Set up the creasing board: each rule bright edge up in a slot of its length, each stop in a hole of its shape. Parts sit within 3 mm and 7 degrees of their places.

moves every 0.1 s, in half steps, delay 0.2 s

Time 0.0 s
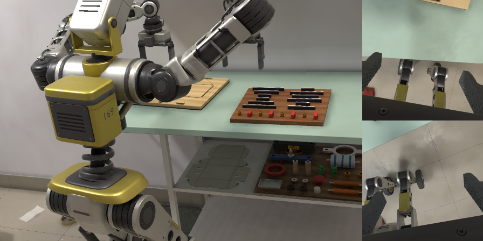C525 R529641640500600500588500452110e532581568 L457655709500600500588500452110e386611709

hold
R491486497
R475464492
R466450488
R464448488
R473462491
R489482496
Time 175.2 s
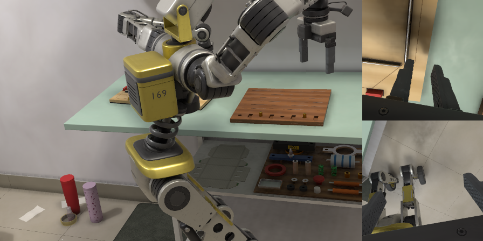C525 R575629590500600500536500407110e533577531 L505692739500600500585501448026e438625752

L575500405501502498500e619552517
L573500404501504498500e625544506
L571500404
L569502401498502499500
L566504398498502499500
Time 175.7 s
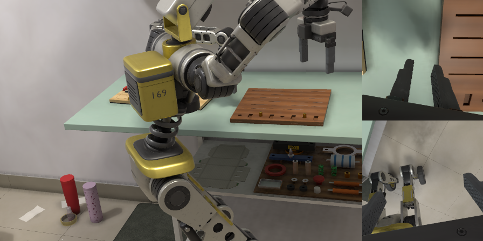C525 R575629590500600500536500407110e533577531 L525692714500600501584500446026e471639755

L561508400500504500500
L554514410
L543518428498502499500
L529518451498502499500
L517516470
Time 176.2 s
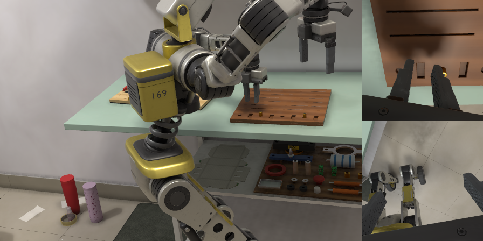C525 R575629590500600500536500407110e533577531 L542694688500600501583501444026e500648744

L507510485
hold
hold
hold
L500510500
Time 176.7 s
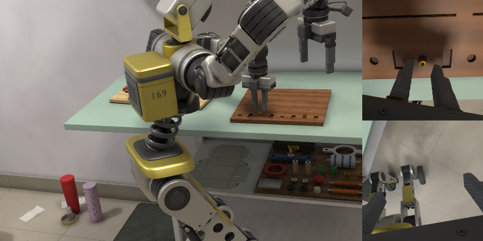C525 R575629590500600500536500407110e533577531 L545697683500600500582500443026e503650741

L502518501
L502522501
L500520500
L500516500
L500510500500500500474
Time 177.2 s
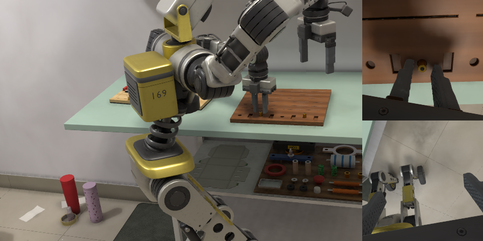C525 R575629590500600500536500407110e533577531 L545701683500600500582500443026e503652741

hold
hold
hold
L500498500
L500490500
L500482500e503486503
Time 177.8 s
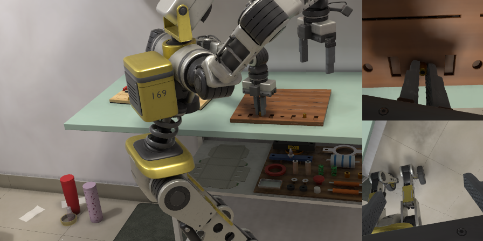C525 R575629590500600500536500407110e533577531 L545702683500600500582500443011e502653741

L500476500
L499472502
L494472513
L487474527
L474478552
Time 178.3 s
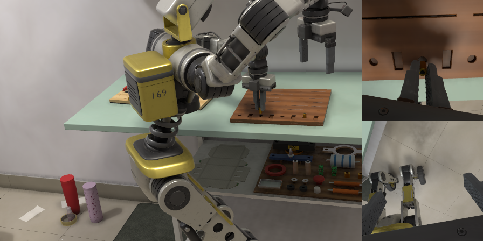C525 R575629590500600500536500407110e534577531 L545696684500600500582500443011e502649742

L461484578
L450490597
L444494610
L442498615
L442498615
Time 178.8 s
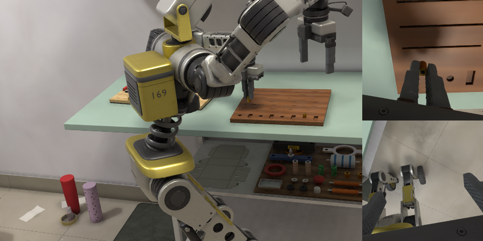C525 R575629590500600500536500407110e534577531 L534692705500600500582500443011e480643753

L442500615
L442500615
L442500615
L441500617
L439500617
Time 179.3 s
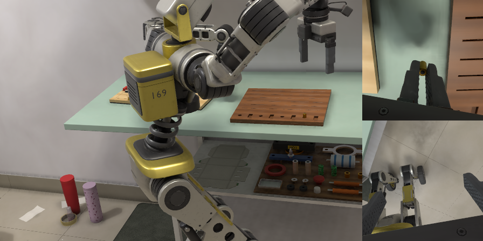C525 R575629590500600500536500407110e534577531 L518692736500600500582500443011e448631755

L440500615
L442500615
L442500615e467486487
L442500615e476496490
L442500614
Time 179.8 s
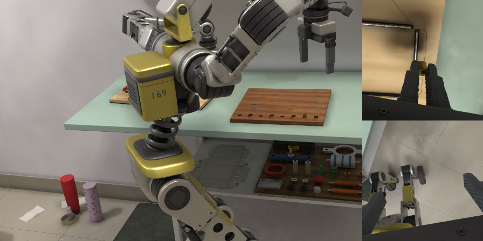C525 R575629590500600500536500407110e534577531 L502692768500600499583500443011e433622750

L442502615
L443506612
L450508597
L460508579
L475508555
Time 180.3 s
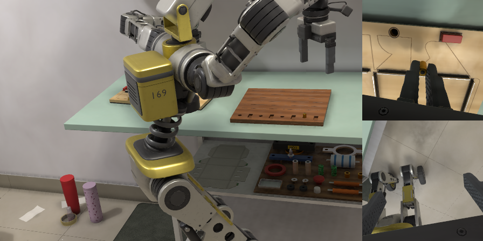C525 R575629590500600500536500407110e534577531 L486693797500600499583499444011e434623750

L485510533
L493514515
L499514504
L502508501
hold
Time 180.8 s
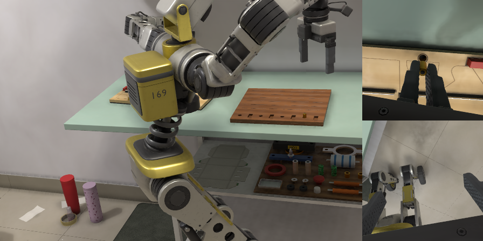C525 R575629590500600500536500407110e534577531 L482696806500600500582500443011e437625752

hold
L500508500
L500514500
L500518500
L500518500
L501520498
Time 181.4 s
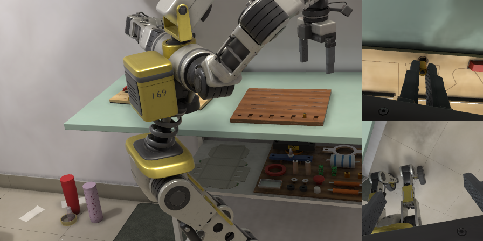C525 R575629590500600500536500407110e534577531 L482698806500600500582500443011e438626752

L500518500
L500514500
L500510500
hold
hold
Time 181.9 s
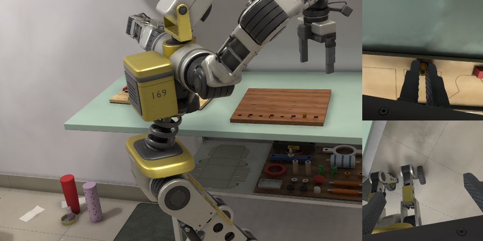C525 R575629590500600500536500407110e534577531 L482703806500600500582500443011e439626752

L500500500
hold
L500500500500500500515
hold
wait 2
L500498500
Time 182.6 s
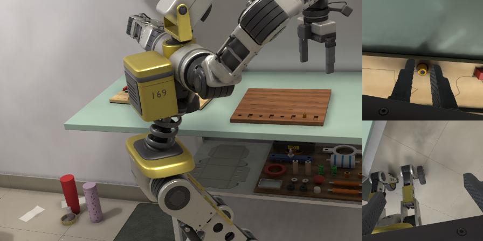C525 R575629590500600500536500407110e534577531 L482703806500600500582500443026e439626752

L500492500
L501482498
L508470490
L516462478
L532464456
L548470434
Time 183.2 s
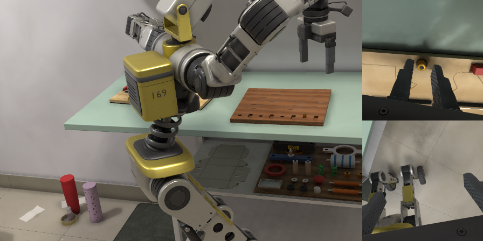C525 R575629590500600500536500407110e534577531 L483699804500600500582500443026e437625751

L562480417
L568486407
L571492402
L571498402
L571502402
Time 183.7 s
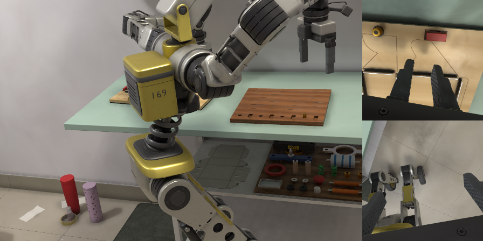C525 R575629590500600500536500407110e534577531 L498692784500600500582500443026e436624751

L569502401
L571500402
L571500402
L573500402
L571500404e579530510
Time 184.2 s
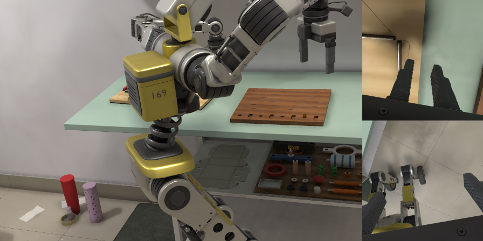C525 R575629590500600500536500407110e534577531 L517692757500600500582500443026e448630755

L571500404e589526505
L571500402e593526500
L571500402
L571500402
L571500402
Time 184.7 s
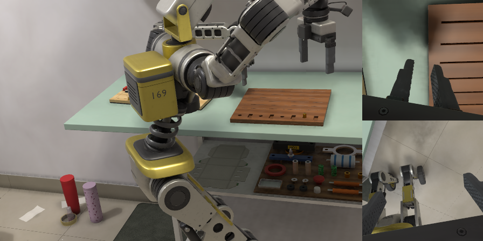C525 R575629590500600500536500407110e534577531 L537692731500600500582500443026e472638755

L571500404
L571500402
L571500402
L571500402e596506440
L571502402
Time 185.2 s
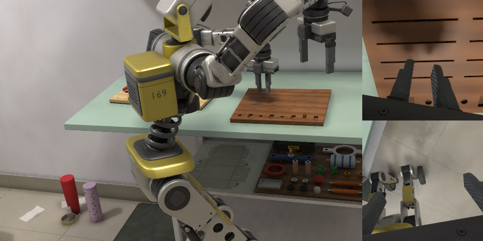C525 R575629590500600500536500407110e534577531 L556692705499600500582501443026e501645745

L571504402
L568510405
L560514417
L548518432
L535518453
